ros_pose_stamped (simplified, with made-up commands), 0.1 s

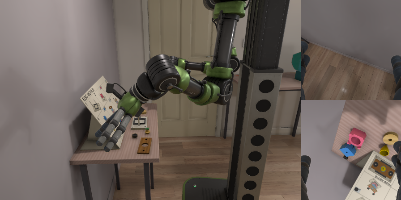R 478 -282 978, 56 -9 -82, -52 74 -44, 126, tips 0 -75 146, 12 74 147, -12 74 147. L 456 610 1085, 56 56 -61, 48 -82 -30, 126, tips 0 75 145, 12 -74 147, -12 -74 147. Camera 243 1057 1362, 16 -92 -35, -99 -16 -4
right_pose: {position: {x: 0.4784, y: -0.2818, z: 0.9775}, orientation: {x: -0.332, y: 0.895, z: -0.148, w: 0.259}}
right_gripper: {position: 0.1261}
right_thumb: {thumb_x: 0.0000, thumb_y: -0.0749, thumb_z: 0.1456}
right_index: {index_x: 0.0115, index_y: 0.0736, index_z: 0.1467}
right_middle: {middle_x: -0.0115, middle_y: 0.0736, middle_z: 0.1467}
left_pose: {position: {x: 0.4561, y: 0.6102, z: 1.0850}, orientation: {x: -0.881, y: -0.172, z: -0.365, w: 0.244}}
left_gripper: {position: 0.1261}
left_thumb: {thumb_x: 0.0000, thumb_y: 0.0752, thumb_z: 0.1454}
left_index: {index_x: 0.0115, index_y: -0.0741, index_z: 0.1465}
left_middle: {middle_x: -0.0115, middle_y: -0.0741, middle_z: 0.1465}

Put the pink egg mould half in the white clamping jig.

right_pose: {position: {x: 0.4787, y: -0.2820, z: 0.9773}, orientation: {x: -0.331, y: 0.895, z: -0.149, w: 0.257}}
left_pose: {position: {x: 0.4562, y: 0.6103, z: 1.0849}, orientation: {x: -0.881, y: -0.172, z: -0.366, w: 0.245}}
